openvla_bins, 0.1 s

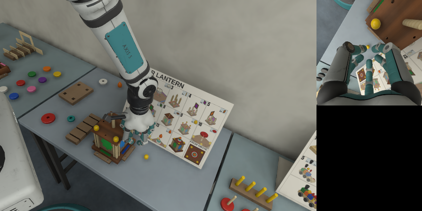R -80 113 732, -14 70 70, 63 -49 60, 30, tips 0 -23 146, 22 -7 146, 13 18 146, -13 18 146, -22 -7 146. Base. Camera 755, 13 -70 -70

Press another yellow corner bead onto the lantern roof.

135 140 142 129 122 123 48 128 128 128 128 128 128 128 128 128 128 128 128 128 128 128 128 128 128
